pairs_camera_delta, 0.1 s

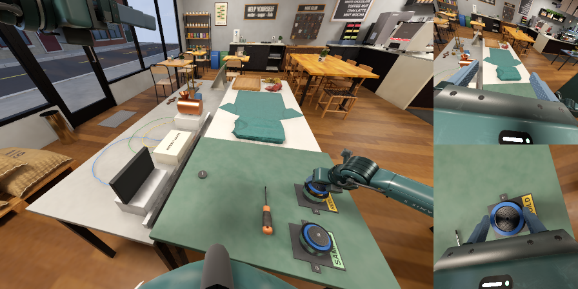R 401 150 583, 14 39 91, 96 18 -22, 70. L -175 -237 292, 47 -41 78, 88 29 -38, 110. Base. Camera 570, 0 -79 -62

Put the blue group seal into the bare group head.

R: position x=+0 y=+4 z=+3 grip=-10 | L: position x=+0 y=+0 z=+0 | base forward=+0 left=+0 turn_left=+0.0
